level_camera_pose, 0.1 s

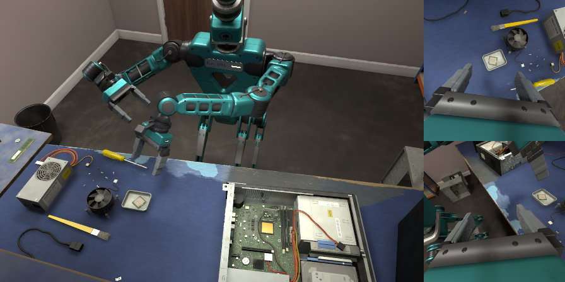R -278 733 819, 74 51 -44, -52 1 -85, 94. L -216 751 592, -37 84 -40, -73 0 68, 94. Camera 914, -1 74 67, 100 1 0
R430683455574551456448501415094 L446688398463584460427500568094

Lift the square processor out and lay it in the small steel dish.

done
